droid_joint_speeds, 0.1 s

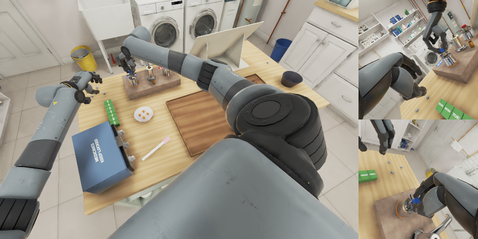R joints 51 42 -41 65 59 -53 5, 758 -260 136, 3 1 -100, 94 33 3, 12, tips 17 31 123, 25 60 125, 6 60 124, -13 42 57. L joints 51 14 -42 65 48 -29 -5, 744 -79 148, 33 -33 -89, -62 63 -47, 32, tips 17 -23 124, 26 -71 125, 6 -71 124, -15 -71 121. Torso joints 772. Base. Head -40 57. Camera 104 -46 634, 42 -36 -83, -65 -76 0

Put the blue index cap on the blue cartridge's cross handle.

[-0.01, -0.01, 0.00, -0.02, -0.01, 0.02, -0.01, 1.00, 0.001, 0.087, -0.051, 0.000, -0.055, -0.020, 0.000, -0.044, -0.017, -0.002, 0.017, -0.005, 0.00, 0.00, 0.00, 0.01, 0.00, 0.00, 0.00, 0.67, 0.000, 0.000, 0.000, 0.000, 0.000, 0.000, 0.000, 0.000, 0.000, 0.000, 0.000, 0.000, 0.000, 0.000, 0.000, 0.00, 0.00, 0.00]
